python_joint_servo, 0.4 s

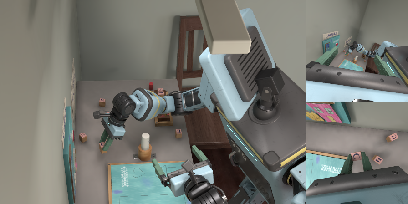R joints 27 40 10 116 42 -94 11, 467 -435 92, 43 1 -90, -1 -100 -2, 26. L joints 92 30 -26 104 -63 73 -17, 445 65 529, -8 -98 -18, -99 7 8, 110. Torso joints 440. Base. Camera 937 822 1550, -35 -65 -67, -90 44 4
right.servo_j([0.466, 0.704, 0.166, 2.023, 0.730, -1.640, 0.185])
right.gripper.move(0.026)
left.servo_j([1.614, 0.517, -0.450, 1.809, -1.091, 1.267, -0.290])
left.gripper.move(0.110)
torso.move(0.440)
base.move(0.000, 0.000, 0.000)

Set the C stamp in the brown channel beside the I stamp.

right.servo_j([0.194, 0.611, 0.461, 2.276, 0.546, -1.815, 0.567])
right.gripper.move(0.017)
left.servo_j([1.617, 0.517, -0.450, 1.809, -1.091, 1.268, -0.288])
